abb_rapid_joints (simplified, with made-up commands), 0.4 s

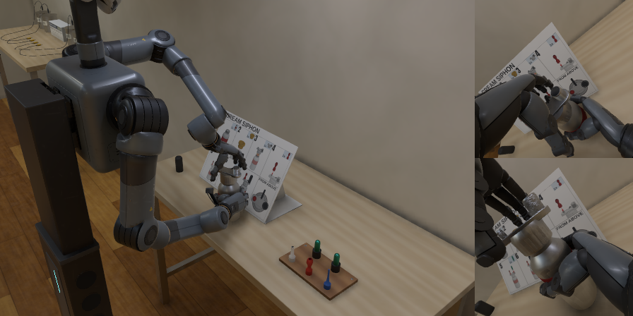R joints -19 8 -29 82 -30 15 105, 455 -21 90, 31 90 -30, 94 -33 0, 63, tips 17 5 123, 27 85 125, 6 86 124, -16 90 121. L joints 89 28 -102 103 -132 72 -68, 445 -39 192, -3 2 -100, -100 -7 3, 96, tips 17 20 118, 30 -114 119, 6 -115 120, -19 -114 117. Torso joints 809. Base. Camera -368 -1128 1010, 54 69 -49, 78 -62 -1
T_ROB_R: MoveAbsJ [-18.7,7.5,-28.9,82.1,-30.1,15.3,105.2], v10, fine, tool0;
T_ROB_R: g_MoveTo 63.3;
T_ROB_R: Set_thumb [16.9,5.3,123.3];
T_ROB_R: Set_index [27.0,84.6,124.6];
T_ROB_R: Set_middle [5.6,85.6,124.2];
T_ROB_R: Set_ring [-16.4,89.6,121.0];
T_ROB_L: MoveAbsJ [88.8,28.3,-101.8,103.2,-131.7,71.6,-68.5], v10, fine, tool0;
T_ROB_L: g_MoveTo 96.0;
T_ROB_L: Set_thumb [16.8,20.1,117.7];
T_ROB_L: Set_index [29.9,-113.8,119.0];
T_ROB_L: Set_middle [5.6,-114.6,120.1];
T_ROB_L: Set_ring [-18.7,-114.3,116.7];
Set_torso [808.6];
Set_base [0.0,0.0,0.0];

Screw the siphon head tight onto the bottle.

T_ROB_R: MoveAbsJ [-18.6,7.8,-29.0,82.2,-30.1,15.1,105.5], v10, fine, tool0;
T_ROB_R: g_MoveTo 48.6;
T_ROB_R: Set_thumb [19.4,32.7,121.6];
T_ROB_R: Set_index [27.0,69.2,124.3];
T_ROB_R: Set_middle [4.6,77.8,122.5];
T_ROB_R: Set_ring [-16.5,82.3,120.9];
T_ROB_L: MoveAbsJ [82.2,16.4,-94.0,84.0,-118.5,96.1,-40.3], v200, fine, tool0;
T_ROB_L: Set_thumb [16.9,21.0,117.2];
T_ROB_L: Set_index [29.6,-113.8,118.7];
T_ROB_L: Set_ring [-18.6,-113.9,117.4];
Set_base [0.1,0.0,0.0];
